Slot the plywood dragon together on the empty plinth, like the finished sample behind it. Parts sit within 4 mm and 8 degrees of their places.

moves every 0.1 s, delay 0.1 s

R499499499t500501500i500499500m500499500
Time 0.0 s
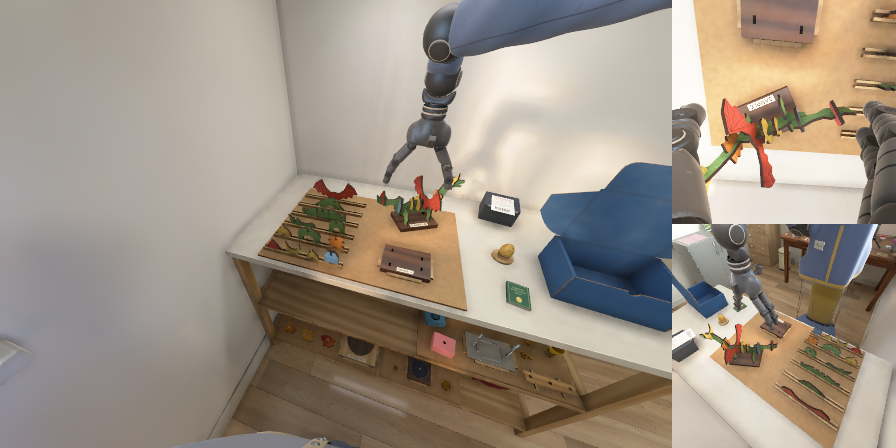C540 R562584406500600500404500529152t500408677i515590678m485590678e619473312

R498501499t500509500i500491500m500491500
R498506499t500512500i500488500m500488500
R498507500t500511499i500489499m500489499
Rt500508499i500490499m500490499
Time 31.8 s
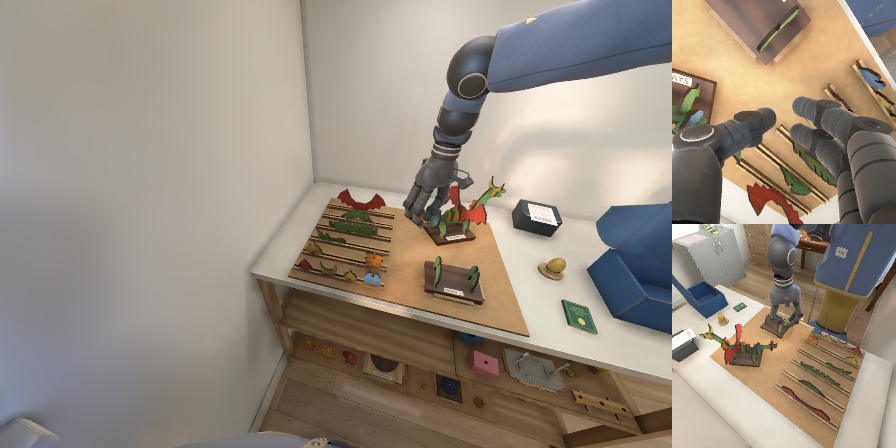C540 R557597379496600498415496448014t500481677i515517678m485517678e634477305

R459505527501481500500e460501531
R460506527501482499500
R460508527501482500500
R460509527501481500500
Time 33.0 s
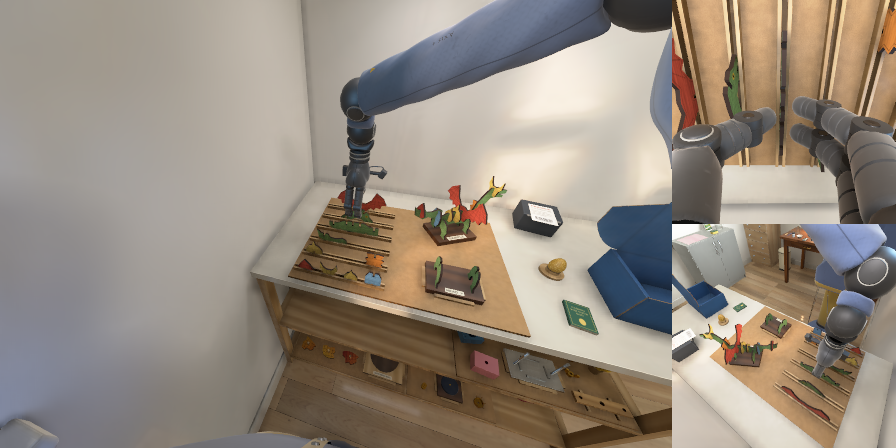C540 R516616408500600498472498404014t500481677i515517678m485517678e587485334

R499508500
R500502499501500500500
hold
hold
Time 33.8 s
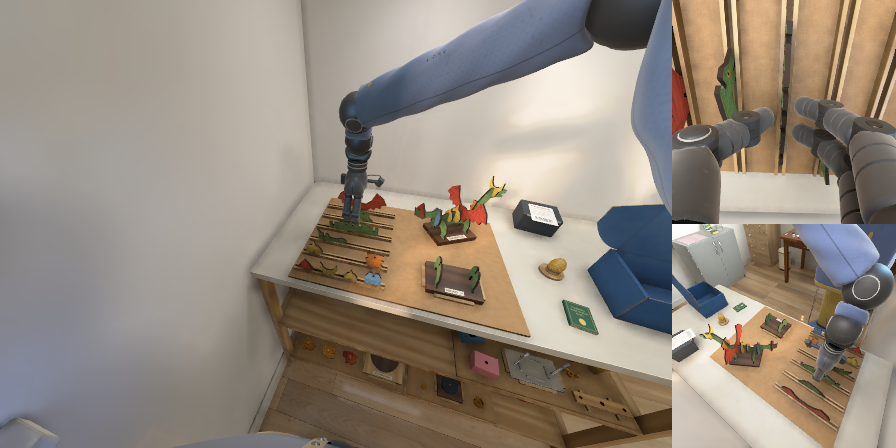C540 R516622408499600499472499404019t500478677i515520678m485520678e587488336

R499521499
R499517499
R499513499e497508505
R499509499e497505503
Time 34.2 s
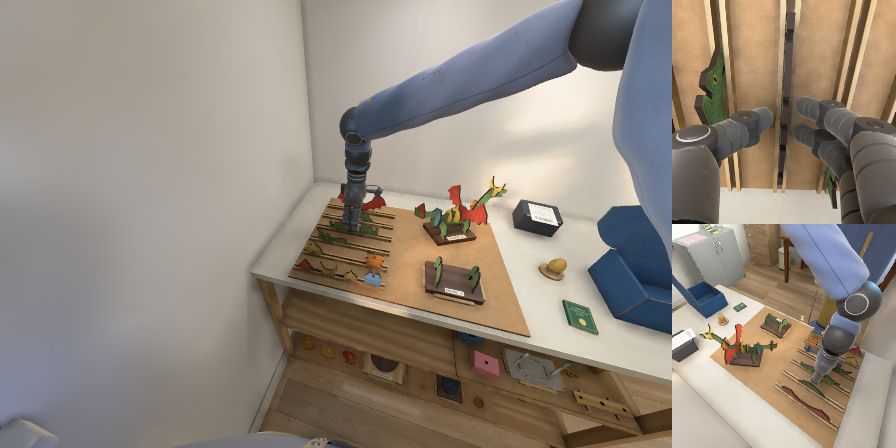C540 R516631408499600499472499404020t500478677i515520678m485520678e588493339

R499503499e498504502
Re500504502
hold
hold
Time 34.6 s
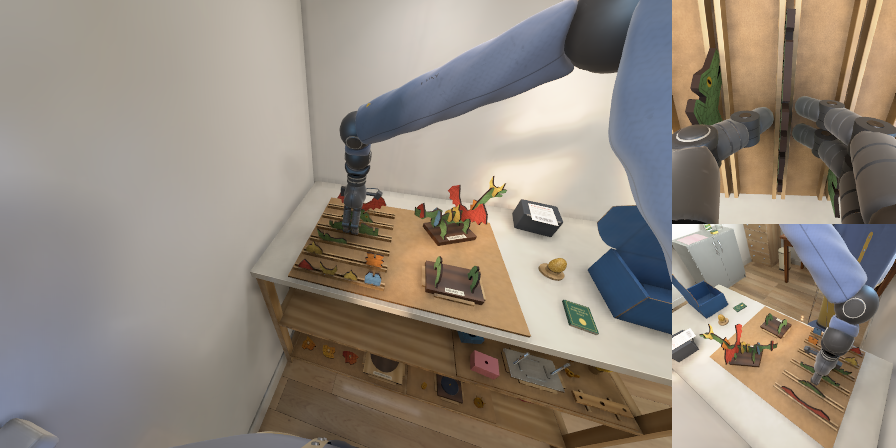C540 R516632408499600500472500404020t500478677i515520678m485520678e587494339

Rt500505500i500496500m500496500
Rt500506500i500495500m500495500
Rt500506500i500495500m500495500
Rt500506500i500495500m500495500
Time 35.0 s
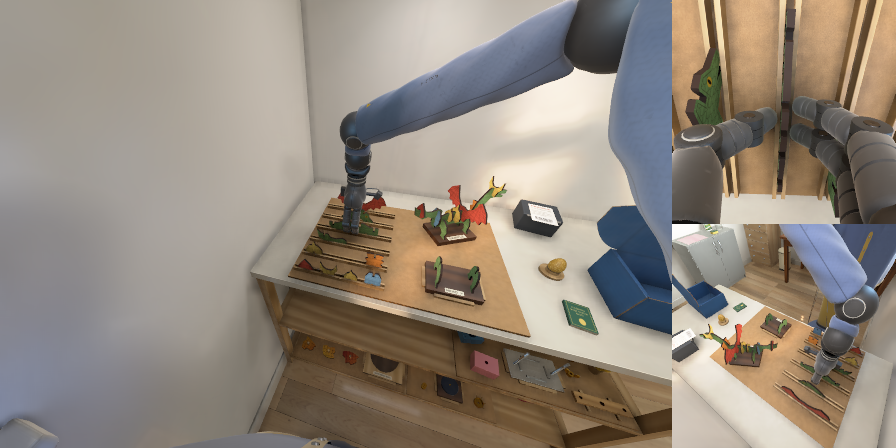C540 R516632408499600500472500404011t500483677i515516678m485516678e587494339

Rt500506500i500495500m500495500
Rt500506500i500495500m500495500
Rt500501500i500498500m500499500
Rt500511494i500492496m500492496
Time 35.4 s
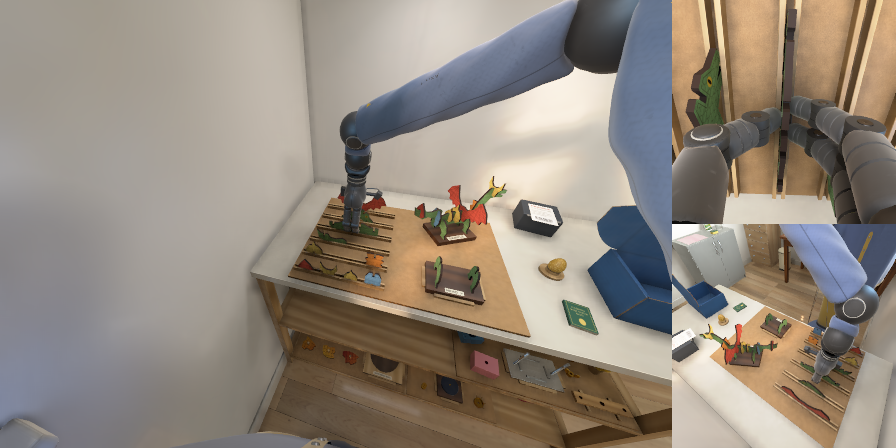C540 R516632408499600500472500404003t500487678i515513679m485513679e587494339

Rt500522488i500483492m500483492
Rt500530482i500477488m500477488
R499498500t500528483i500478489
R499490499t500528484i500478489
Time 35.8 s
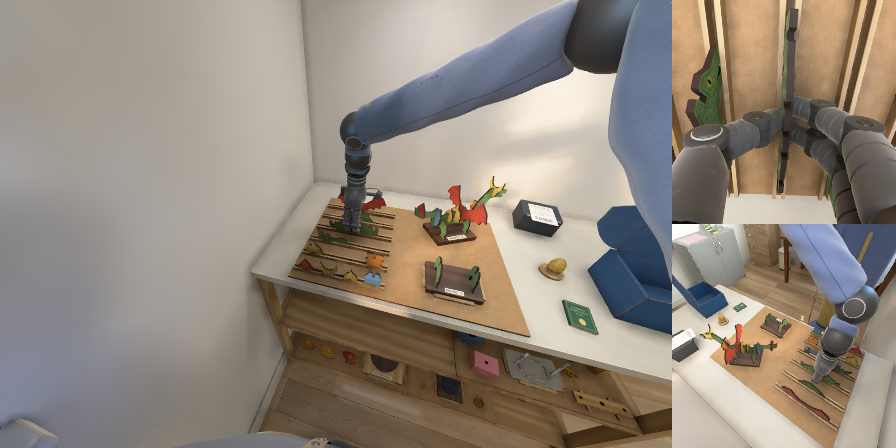C540 R516632408499600500472500404000t500489676i515511677m485512677e587494339

R499479498
R504468495
R510463490
R522463482501500500500
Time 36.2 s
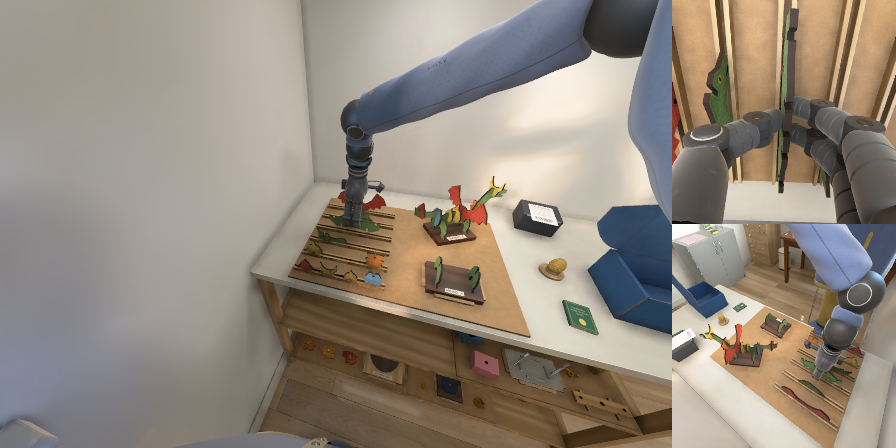C540 R518621406499600500472500404000t500490676i515511677m485512677e591487334

R531467474e532475474
R539472469e537477471
R541477466e539481470
R542482466e541485470
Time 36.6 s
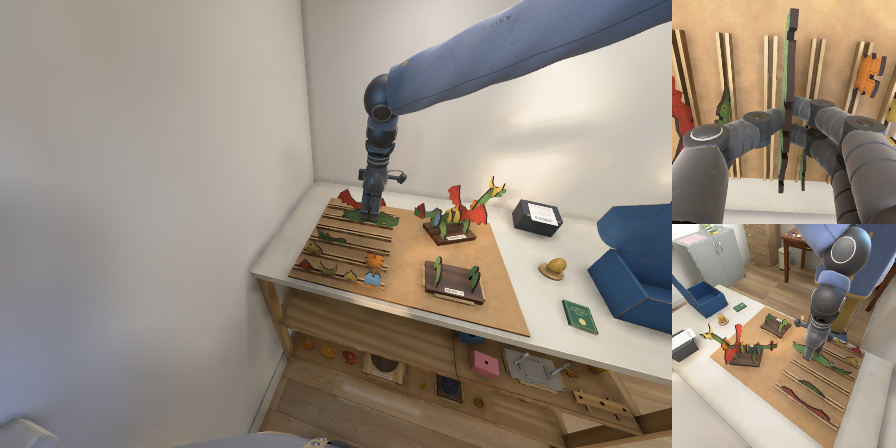C540 R531611396499600502472501404000t500490676i515511677m485511677e602478326

R542484466e540488469
R542486465e539490468
R542488464e540492466
R543489465e539493465
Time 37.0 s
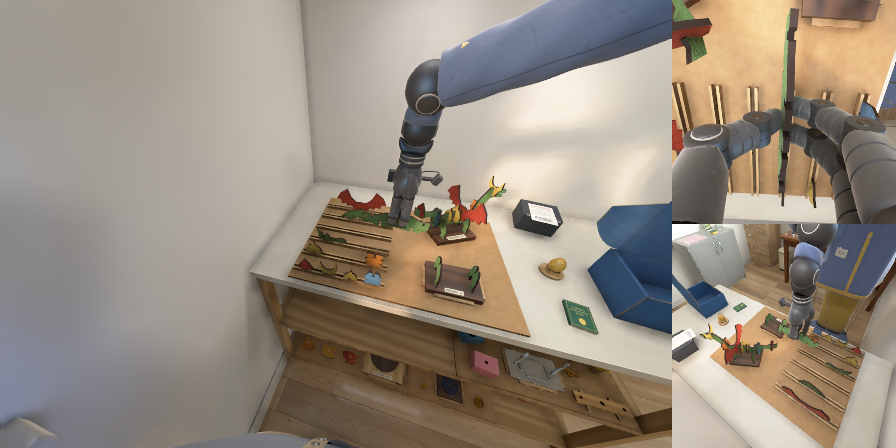C540 R551604380499600502472501404000t500490676i515511677m485511677e624471308

R544491465e539495464
R543493465e538498463
R543496465500499500500e537500462
R543501464e537503461
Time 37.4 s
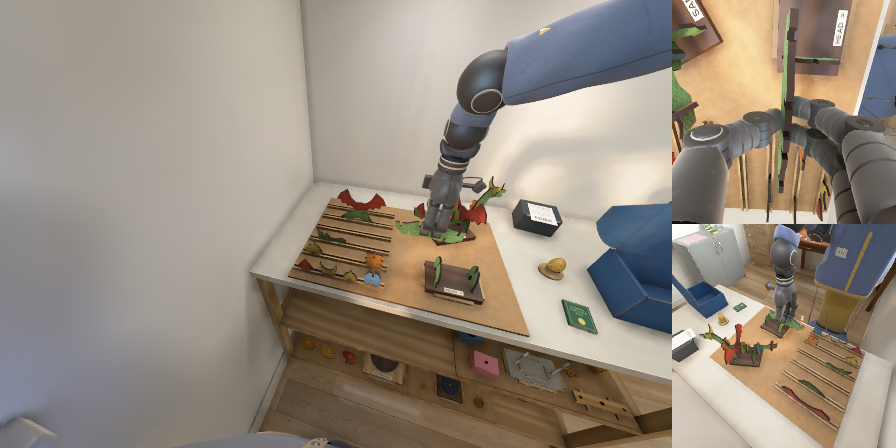C540 R570602366499600502472501404000t500490676i515511677m485511677e640469291

R541504466e537509465
R534512471499500499500e539525477
R526517478e540539489
R514520488e530540500
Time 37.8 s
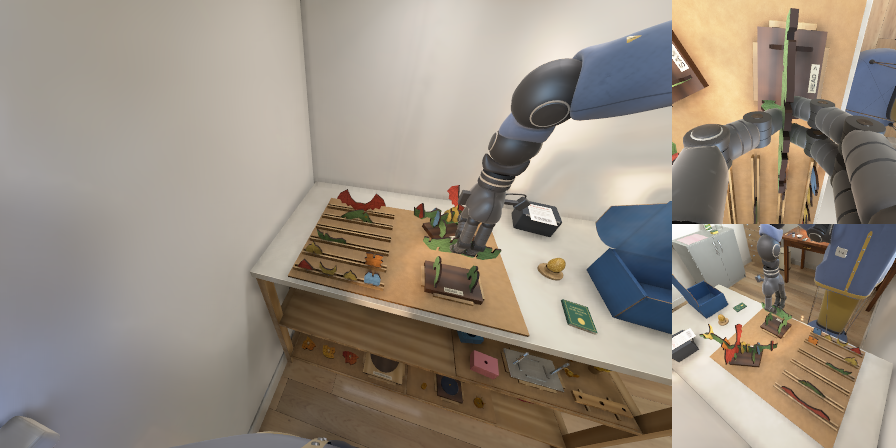C540 R584605355499600502473502404000t500490676i515511677m485511677e652474281

R505516495e516527505
R499508499
R497501500
hold
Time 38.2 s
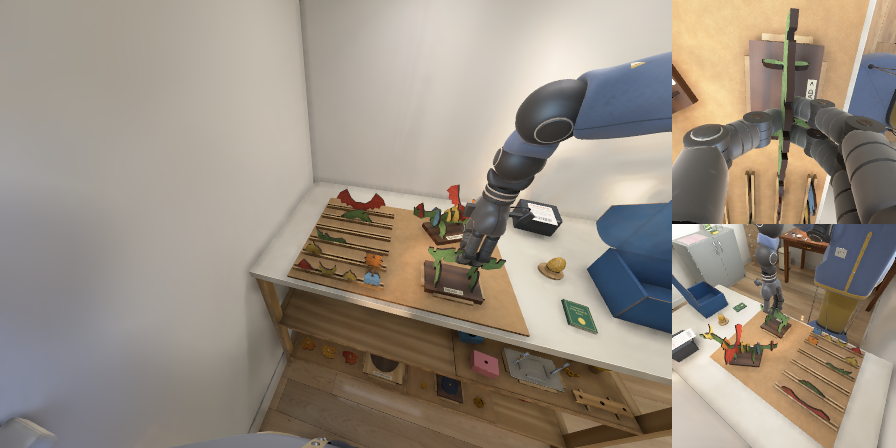C540 R586611353499600501473501404000t500490676i515511677m485511677e660485281

hold
hold
R499499501498500500500
R499500502496500500500
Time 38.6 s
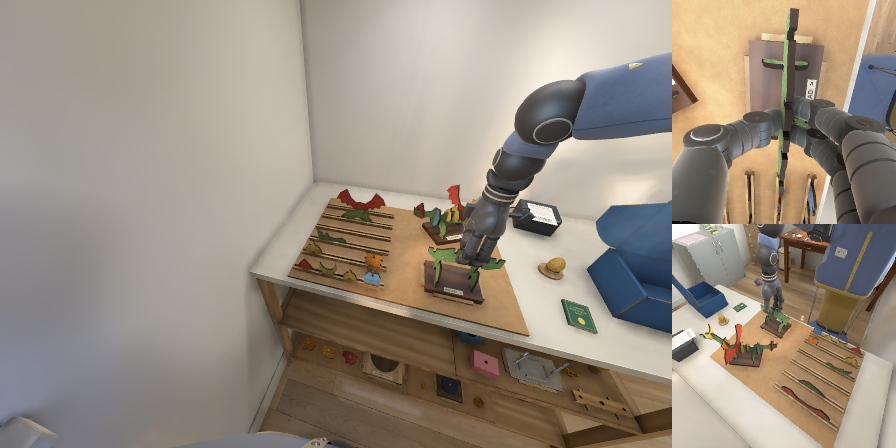C540 R586611353499600500473500404000t500490676i515511677m485511677e660485282

R498502502495501500500
R498504501496501500500
R499504500
R499504499499500500500
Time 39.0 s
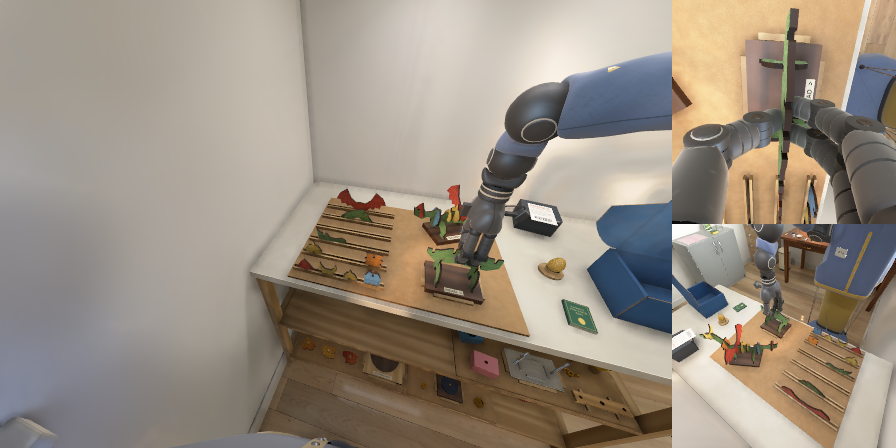C540 R586613354499600495472495404000t500490676i515511677m485511677e658485285

R499503499
R499504499
R499504499
R499504499
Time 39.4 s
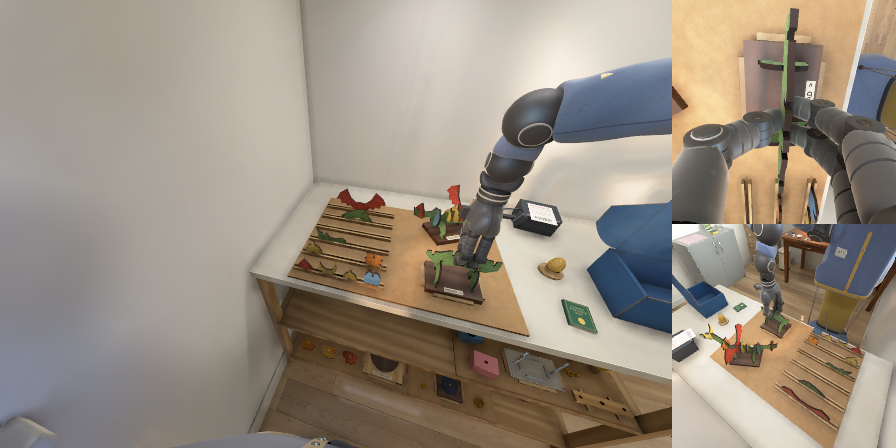C540 R586615354499600494472494404000t500490676i515511677m485511677e658487287

R499504500
R499504500
R498504499
R498504499
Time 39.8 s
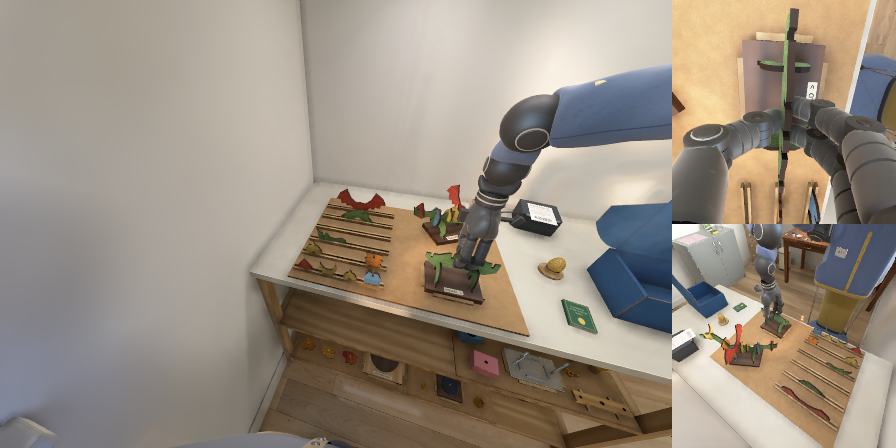C540 R586617354499600494472494404000t500490676i515511677m485511677e658488287

R499504499
R499504500
R499504500e501503502
R498504499e501502501
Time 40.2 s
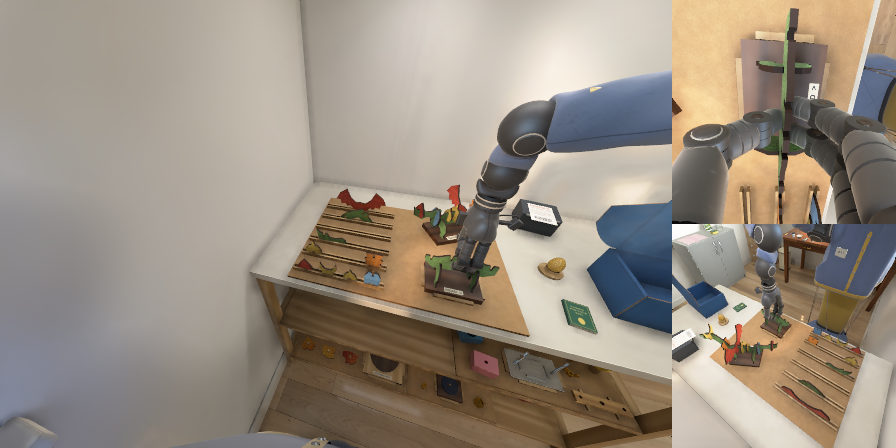C540 R586620354499600494472494404000t500490676i515511677m485512677e658489289

R498504499e502503501
R499504499t500527485i500477489m500477489
hold
hold
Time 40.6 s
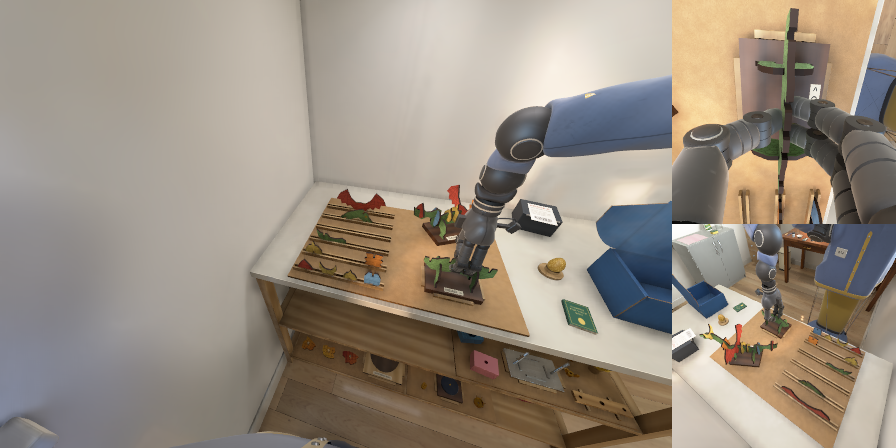C540 R586621354499600495472494404000t500490676i515511677m485511677e658490289

R499499499
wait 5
Rt500515493i500487495m500487495
Rt500501500i500499500m500499500
Rt500499500i500501500m500501500
Rt500498500i500502500m500502500
Rt500497499i500503499m500503499
Rt500495500i500504500m500504500
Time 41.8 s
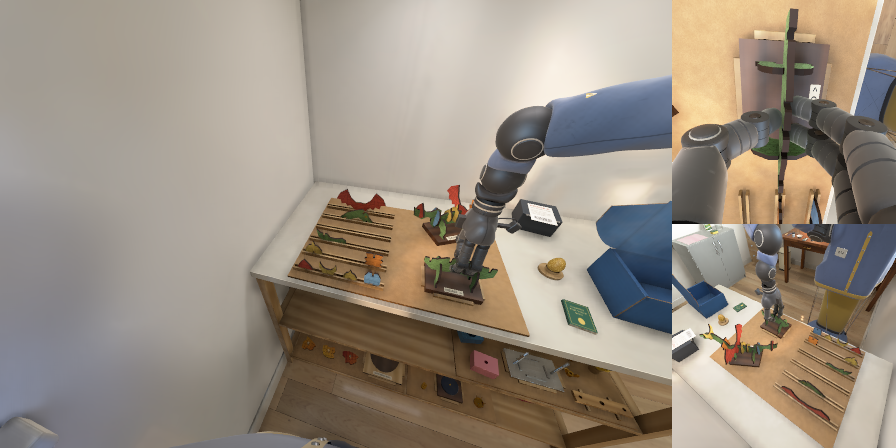C540 R586621354499600495472494404005t500487676i515514678m485514678e659490289

Rt500495500i500504500m500504500
hold
Ri500501500m500501500
hold
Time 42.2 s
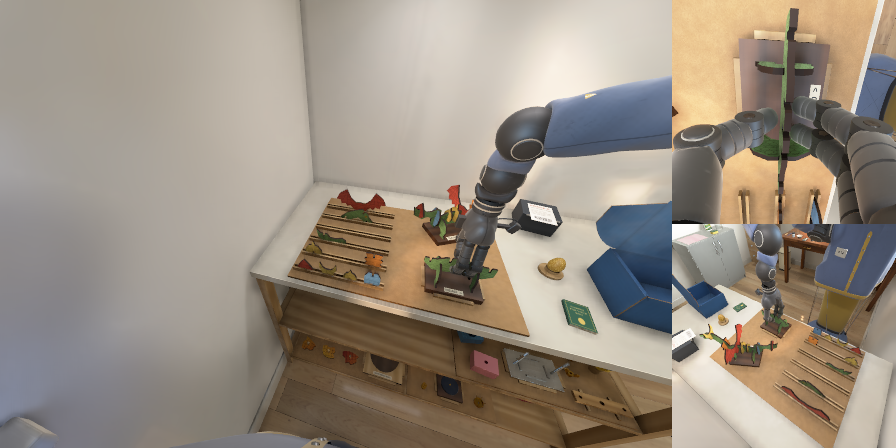C540 R586621354499600495472494404014t500481676i515518678m485518678e659490289

hold
R499490500
R498480501
R493471501
R485469501
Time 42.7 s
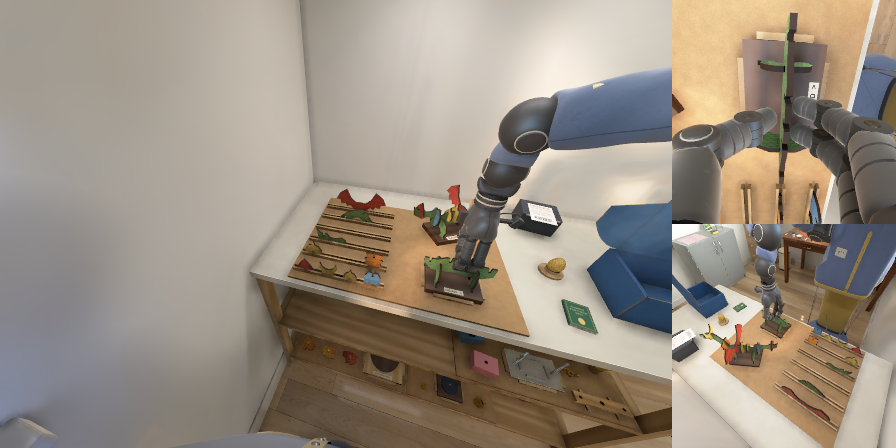C540 R585615354499600495472495404014t500481676i515518678m485518678e658487287

R470472502e484484507
R456479502501500500500e477485516
R447487501e474489523
R446493500e473494526
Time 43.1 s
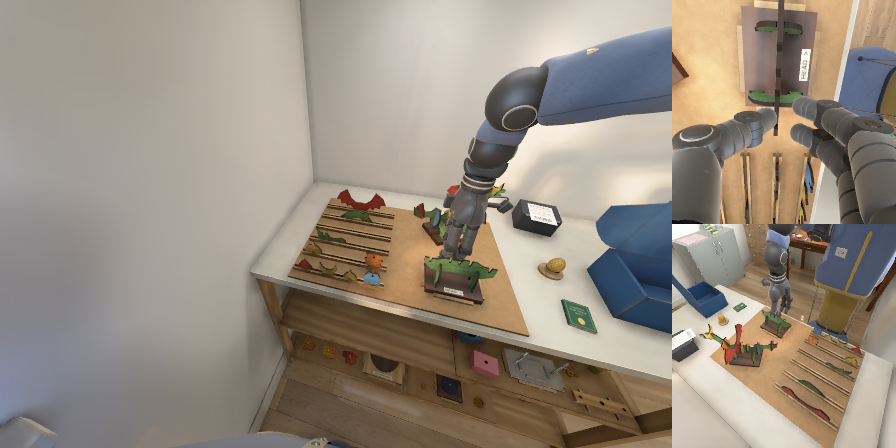C540 R570606355499600496472496404014t500481676i515518678m485518678e649480293

R446497500501500500500e471496528
R445499500e470498529
R445502500e469500530
R445504500501500501500e467502530
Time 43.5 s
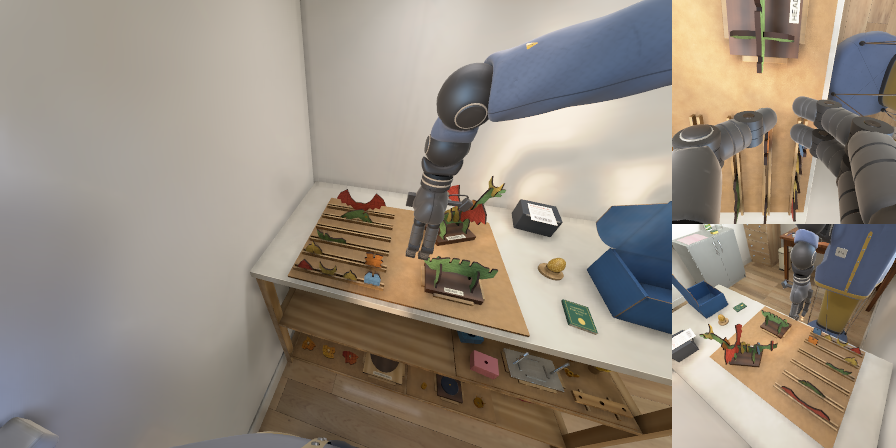C540 R547606355500600497472497404014t500481676i515518678m485518678e634478305

R445506500e466503530
R446508499e464505530
R447511499501500500500
R449513499
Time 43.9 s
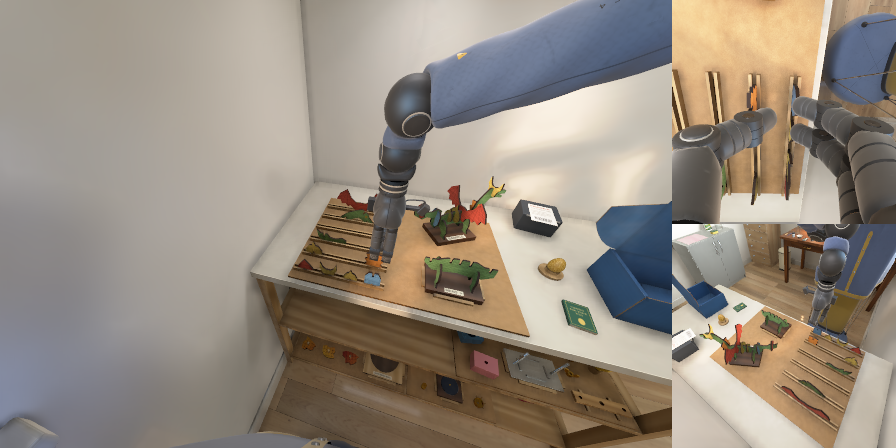C540 R525610355500600498472498404014t500481676i515518678m485518678e618479318

R456515500501500501500
R467517499501500501500e476513520
R481517499e486511514
R492514499
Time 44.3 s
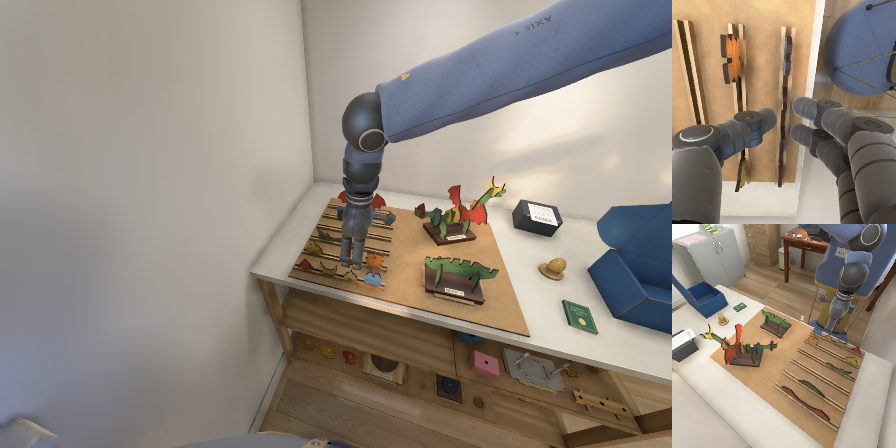C540 R512617355499600499472498404014t500481676i515518678m485518678e606483327

R498507499
R499502499
hold
hold
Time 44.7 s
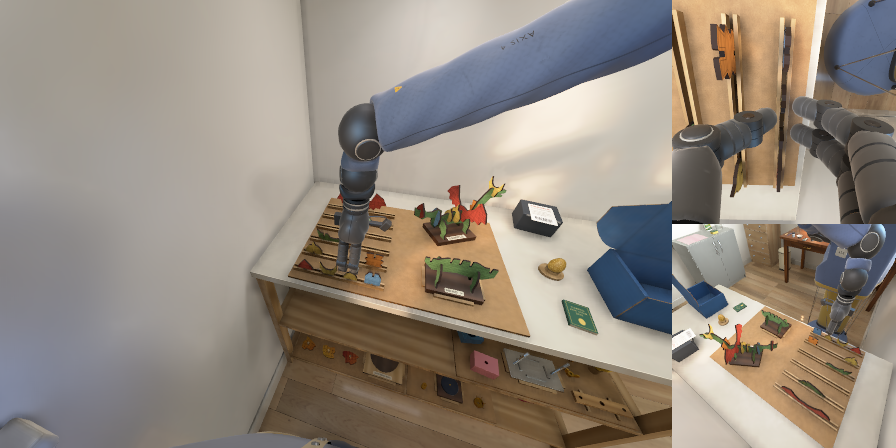C540 R511619355499600499472499404014t500481676i515518678m485518678e606484328

R499505500t500497500i500503500m500503500
R499511500
R499518499
R499521499
R499521499
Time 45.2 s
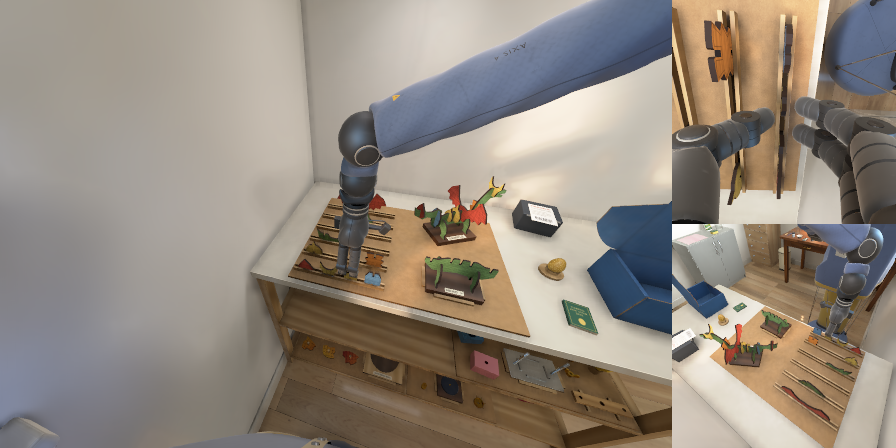C540 R511625355499600499472498404020t500478676i515520678m485520678e605489331

R498517499e497511507
R498513499
R499509499
hold
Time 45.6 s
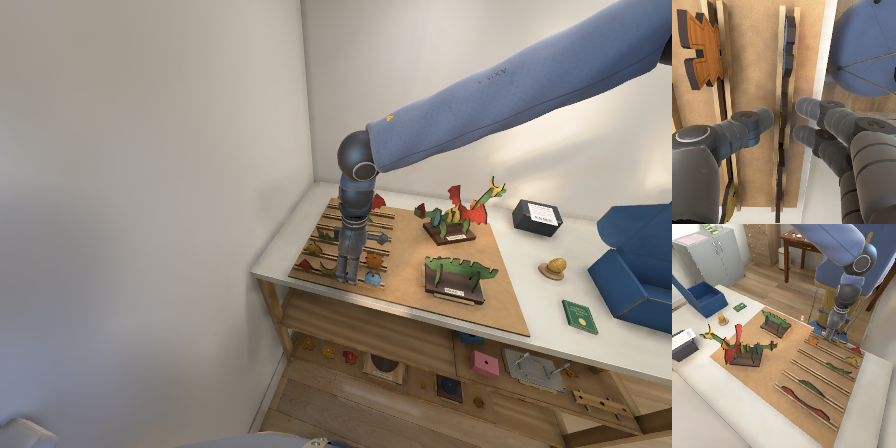C540 R511632355499600499472498404020t500478676i515521678m485521678e604493333

hold
R499499499
hold
Rt500504500i500496500m500497500
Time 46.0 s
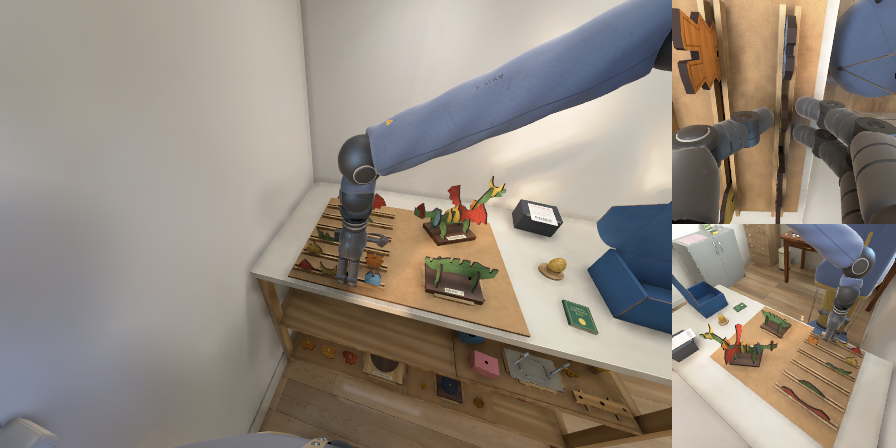C540 R511633355499600499472498404020t500478676i515521678m485521678e604493333

Rm500496500
Rt500504500i500496500m500496500
Rt500504500i500495500m500496500
Rt500504500m500496500
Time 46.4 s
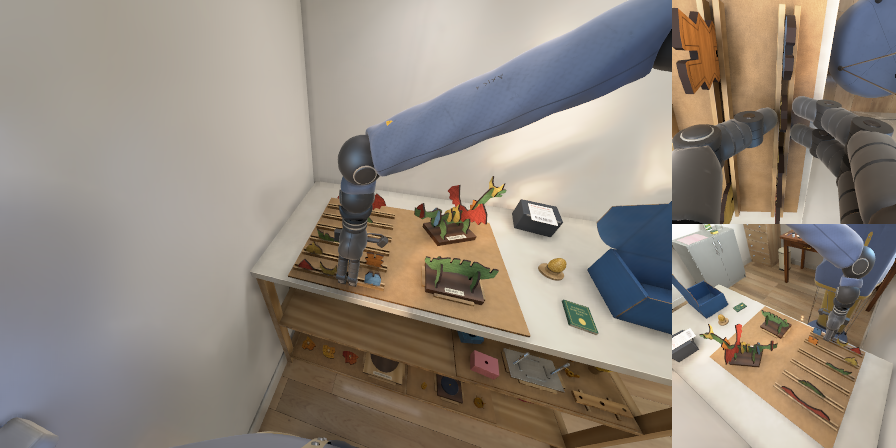C540 R511633355499600499472498404012t500483676i515517678m485517678e604493333

Rt500504500i500495500m500496500
Rt500504500i500495500m500496500
Rt500504500i500495500m500496500
Rt500501500i500499500m500499500
